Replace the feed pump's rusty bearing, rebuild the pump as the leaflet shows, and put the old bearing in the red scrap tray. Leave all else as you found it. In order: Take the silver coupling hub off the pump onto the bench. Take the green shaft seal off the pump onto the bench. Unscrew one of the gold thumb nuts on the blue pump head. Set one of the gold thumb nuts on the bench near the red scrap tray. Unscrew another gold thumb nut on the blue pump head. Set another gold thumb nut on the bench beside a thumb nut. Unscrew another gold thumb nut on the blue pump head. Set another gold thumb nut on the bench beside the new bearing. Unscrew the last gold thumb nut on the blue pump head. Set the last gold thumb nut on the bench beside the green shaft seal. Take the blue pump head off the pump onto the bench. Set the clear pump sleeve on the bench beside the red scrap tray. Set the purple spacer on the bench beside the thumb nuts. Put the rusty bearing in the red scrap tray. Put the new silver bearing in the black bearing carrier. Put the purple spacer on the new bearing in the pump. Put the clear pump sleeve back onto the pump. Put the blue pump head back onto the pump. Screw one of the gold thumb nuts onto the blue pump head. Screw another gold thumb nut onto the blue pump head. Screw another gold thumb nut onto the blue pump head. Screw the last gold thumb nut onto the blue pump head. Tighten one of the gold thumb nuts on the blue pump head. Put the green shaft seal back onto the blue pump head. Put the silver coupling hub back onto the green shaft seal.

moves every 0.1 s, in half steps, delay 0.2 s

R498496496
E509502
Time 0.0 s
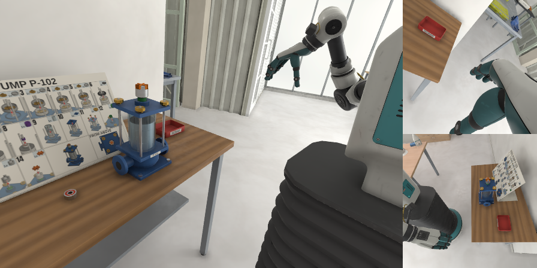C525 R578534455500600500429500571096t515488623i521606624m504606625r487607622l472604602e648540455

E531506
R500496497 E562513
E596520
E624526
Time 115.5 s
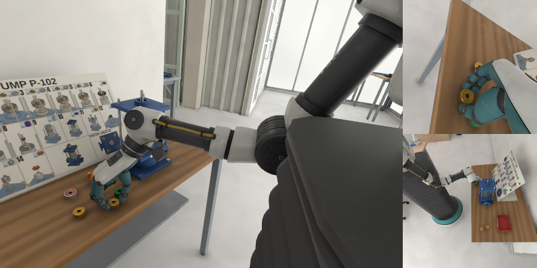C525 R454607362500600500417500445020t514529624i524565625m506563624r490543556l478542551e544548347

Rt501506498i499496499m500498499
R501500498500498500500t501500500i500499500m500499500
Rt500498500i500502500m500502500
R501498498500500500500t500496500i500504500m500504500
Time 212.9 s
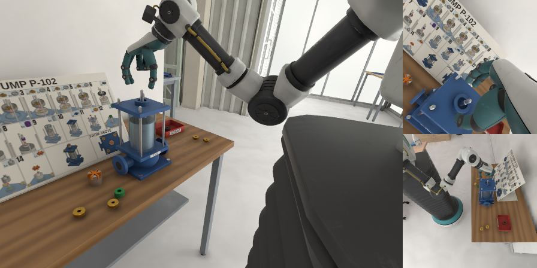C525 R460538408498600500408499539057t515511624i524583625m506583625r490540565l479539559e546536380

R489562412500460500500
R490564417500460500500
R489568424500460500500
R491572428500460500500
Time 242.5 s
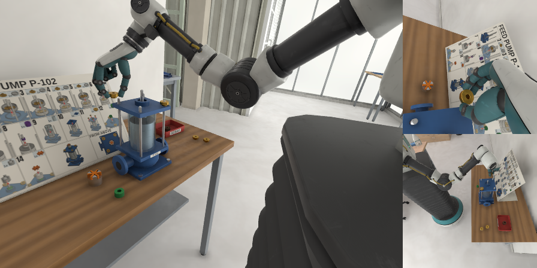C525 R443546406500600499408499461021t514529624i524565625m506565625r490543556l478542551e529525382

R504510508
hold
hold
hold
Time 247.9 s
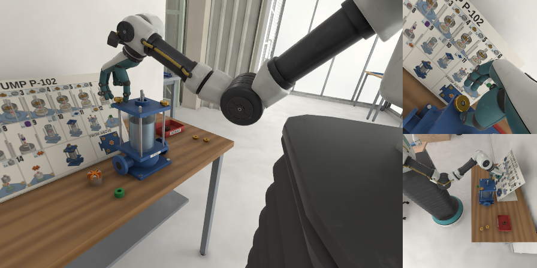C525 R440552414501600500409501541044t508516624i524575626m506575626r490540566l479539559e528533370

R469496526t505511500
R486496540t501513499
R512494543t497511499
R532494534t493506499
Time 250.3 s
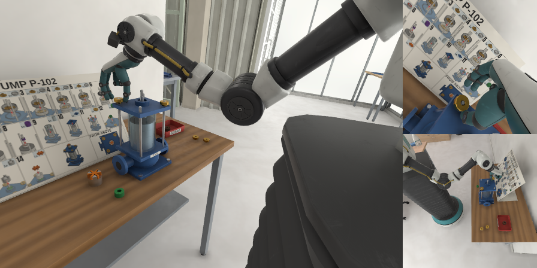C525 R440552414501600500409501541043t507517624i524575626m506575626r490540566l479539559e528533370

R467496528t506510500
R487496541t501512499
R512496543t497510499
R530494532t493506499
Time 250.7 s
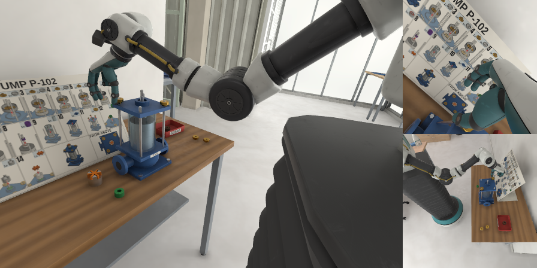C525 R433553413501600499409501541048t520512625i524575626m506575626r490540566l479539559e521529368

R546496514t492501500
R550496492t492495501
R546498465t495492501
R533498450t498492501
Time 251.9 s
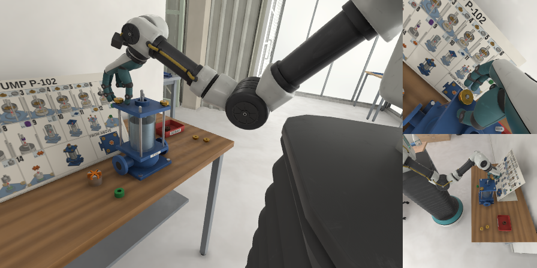C525 R443553412501600499409501541042t515518624i524575626m506575626r490540566l479539559e532535371

R467498486
R463496485
R457496496t502507500
R463498517t502511500
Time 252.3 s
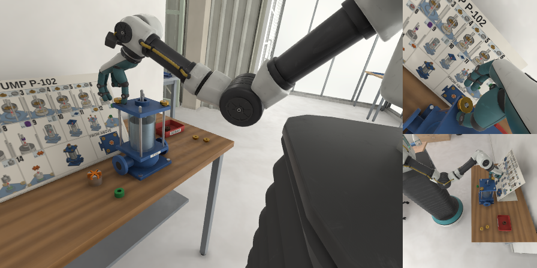C525 R439553412501600499409501541048t513512624i524575626m506575626r490540566l479539559e527533369

R477498535t499513500
R502498542t497511499
R524496537t494507499
R539496519t496501499
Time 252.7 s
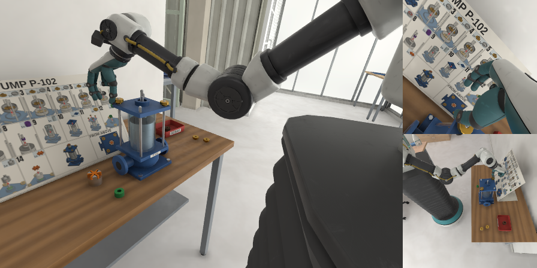C525 R432553414501600499409501541042t520518625i524575626m506575626r490540566l479539559e521528369

R544494497t499497500
R537494476t500495501
R526498459t501493501
R518498458t503493501
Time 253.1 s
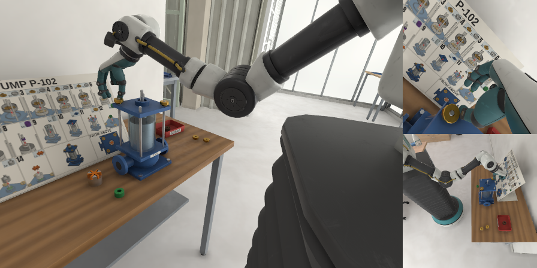C525 R438553419500600500409501541036t514524624i524575626m506575626r490540566l479539559e526530373

R516498467t505494501
R514498483500480500500t505497500
R509498495500442500500
R506498499500412500500t501499500
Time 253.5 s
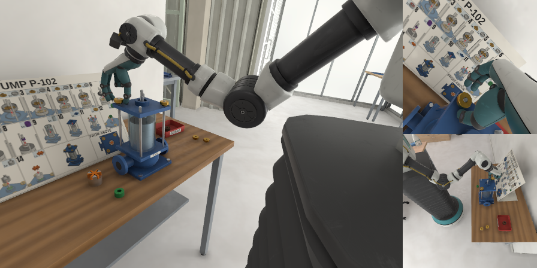C525 R442553413500600500409500541043t515517625i524575626m506575626r490540566l479539559e531534371

R504498501500400500500t499500500
R501496498499420502500
R501496498499458502500t498501500
R500496497499486502500t497501500
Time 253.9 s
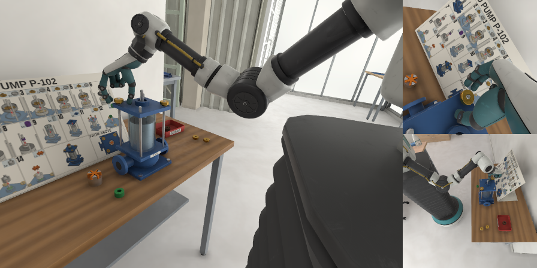C525 R443553412501600500400501500044t518516625i524575626m506575626r490540566l479539559e533529380

Rt497502500
hold
Rt499506500i500493500m500494500
R501498498t500512500i500487500m500487500
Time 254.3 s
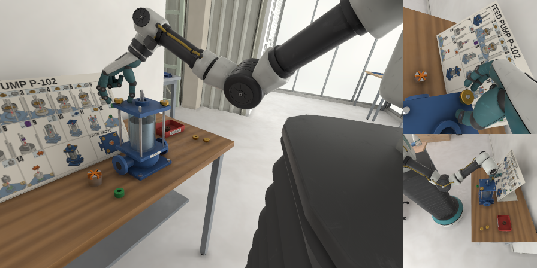C525 R443553412501600500404501472043t516517624i524575626m506575626r490540566l479539559e531526382

Rt500512500i500487500m500487500
Rt500512500i500493500m500494500
R503500497500502500500t501502499i499496499m500498499
Rt501510496i498493497m500495497r500500498l500500498
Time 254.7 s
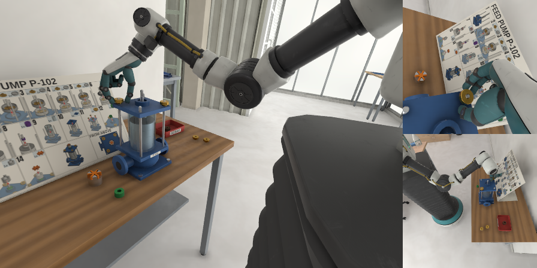C525 R443553412500600500404500472024t515527625i524566626m506565626r490540566l479539559e531526382

R504500498500506500500t502518494i498489496m500491495r500500497
R504498498500540500500t502520493i498488496m500489495l501500497
R503498497501580498500i498487496r500500497
R503498497501606498500t503519494r500500497l501501498
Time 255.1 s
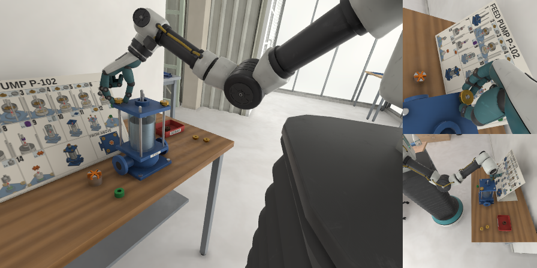C525 R443553412500600500404500473021t515528624i524564626m506564625r490540565l479539558e532526382

R503498497500614500500t504519494l500500498
R501498498502616501500t506519494r500500497l500500498
R501498498501616498500
R501498498501618498500t507519494r500501497l500501498
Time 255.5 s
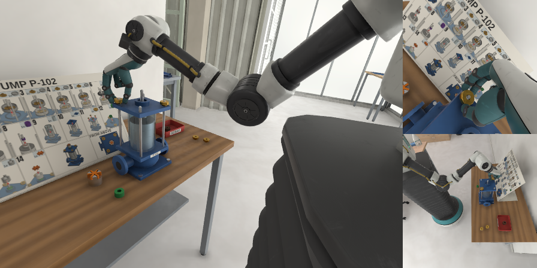C525 R443553412500600499407501537019t511529623i525563626m507564625r490540561l479540555e532534372

R500498497501616498500
R500498497501614498500
R500498497501614498500m499492498r500501499l500501499
R500498497503606497500
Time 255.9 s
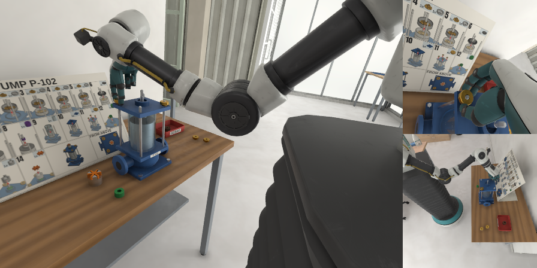C525 R444553412500600498453501588019t514528624i524563626m507562624r490540558l478540553e521533358

R500498497501600498500
R501498498501578498500t508521494m500492497r500501499l500501499
R505498497500544497500
R505498497t509522493i498492497m500490496r500501499
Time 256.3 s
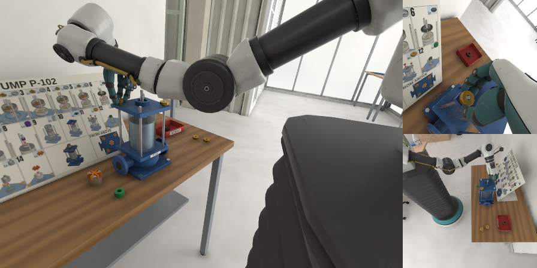C525 R443553412499600500527501596020t511528624i525563625m506562625r490541557l478541552e506520354

hold
hold
Rt503513497i498495499m500495498
R501498498500492500500t499501500i500499500m500499500
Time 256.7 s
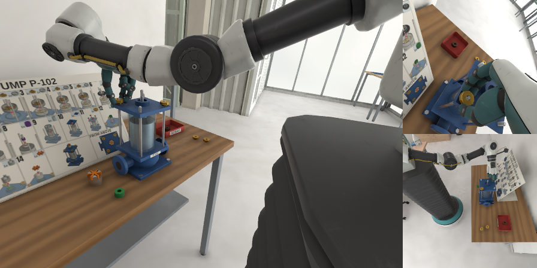C525 R443553412500600500552500585019t515527624i525561625m506562625r490542556l478542551e502514355

R501498498499464502500t499498500i500502500m500502500
R501498498499434502500t500496500i500504500m500504500
R503498497500414500500t500492500i500511500m500510500r500499502l500499501
R503498497500406500500t500491500i500514500m500513500r500499504l501498503
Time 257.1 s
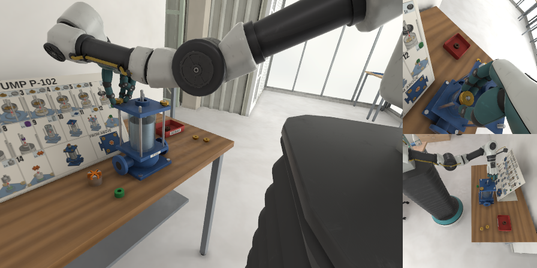C525 R443553412500600500544500590023t514525624i525563625m506563625r490542556l478542551e504517355

R501498498502404501500t500496500i499512500m500511500r500497504l501498506
R501498498502404501500i499503500m500509500r500499506l500499504
R500498497500404500500l500500502
R500496497499408502500t500501500i500498500m501501500r500501503l500500502
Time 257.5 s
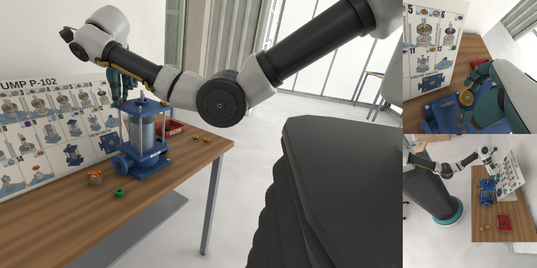C525 R444553412500600499484501599044t514517624i524576625m506575625r490541559l478540554e516530355

R503496497500438503500m500497501r500500502
R503498497500474503500m500496500r500500502
Rm500497500l500500501
R501498496500500500500
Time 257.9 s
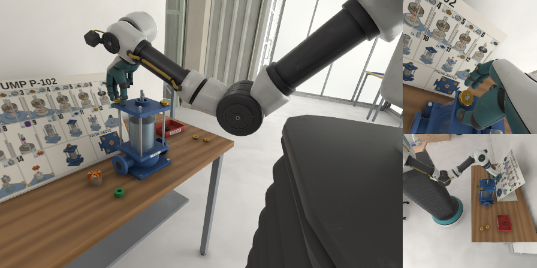C525 R443553412500600500432501573043t515518624i524575625m506578625r490540564l478540558e527535362

Rl501500501
R501498498500500500500t500510500i500490500m500490500l501499501
R501498498500498500500t500511500i500489500m500489500
Rt500512500i500488500m500488500
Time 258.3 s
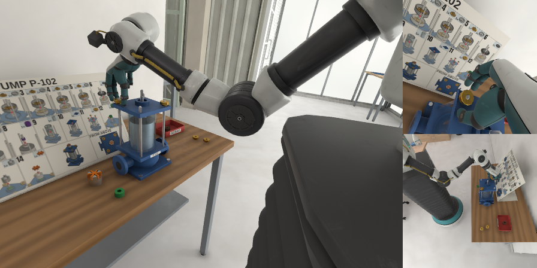C525 R443553412500600500430500572041t515519624i524575625m506575625r490540566l478540559e527536363

R501498498500502500500t500510500i500495500m500495500
R501498498500504500500t500500499i500499500m499500500
Rt501508497i499496498m500497498r500500499l500500499
R501500498502516501500t502516495i498492497m500493497r500500497l500500498
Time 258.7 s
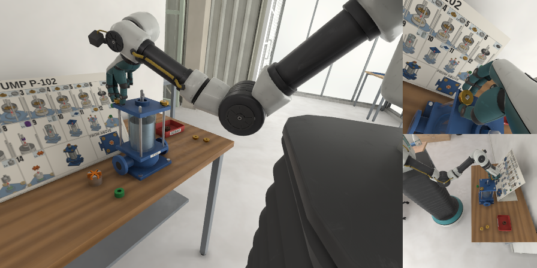C525 R443553412500600499430501571022t515527625i524565626m506564626r490540566l479539559e527535363

R501498498502550501500t502522493i498489496m500491496l501500497
R500498497500580500500i499490497r500500497
R500498497500594500500t504521493i499490497r500500497l501501497
R501498498501596498500t507520494
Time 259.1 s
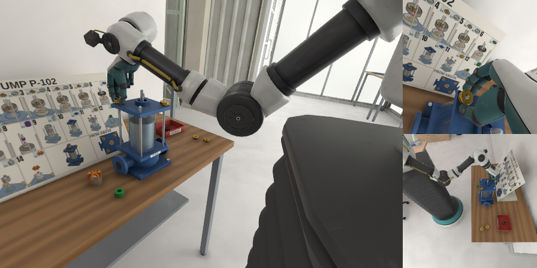C525 R444553412500600499441501581020t513528624i524564625m506563624r491540563l479539557e525535361

R501498498501598498500m499491497r499500497l500500498
R500498500501596498500t509520494l500500498
R500496500503594500500m500492497r500501497l500500498
R503496500503578500500
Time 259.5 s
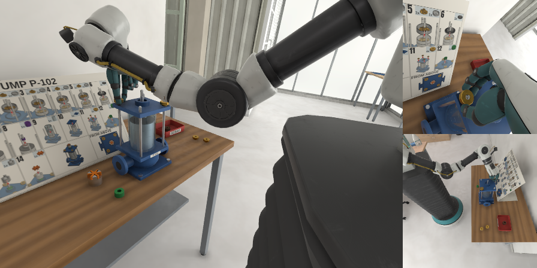C525 R444553412500600499502501600019t511529624i525563625m506562624r490540560l479540554e513528355

R506496499501548498500t511521493i496491497l500501499
hold
Ri498493498m499490496r499501499l500501499
hold
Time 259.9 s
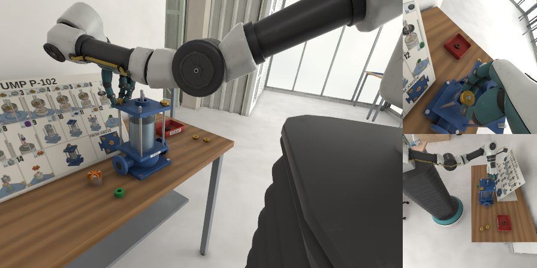C525 R443553412500600500550500586019t512528624i524561624m506564625r490541557l479540552e503514355

R504496498t508519495i499494498m499492497l500501499
R504496498500500500500t503508498i499497499m500497499
R504498498500496500500t499499500i500501500m501501500r501499501l500499501
R503498500500472500500t499497500i500503500m501503500l500499501
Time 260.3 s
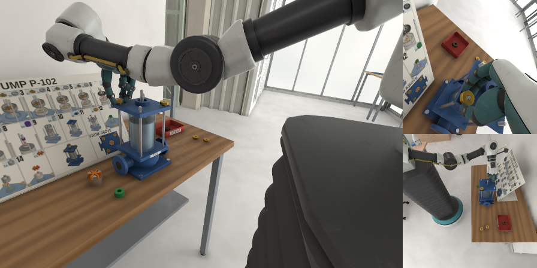C525 R443553412500600500552500586019t513528624i524562625m506563625r490542557l478541551e502514355

R501498498500440500500t500496500i500505500m500505500
R503498497500414500500t501491500i500512501m500511501r500500502l501499502
R503498497500398500500t502491500i500513501m500512501r499499506l501498503
R503498497502388501500t502496500i500510500m500511500l501499505
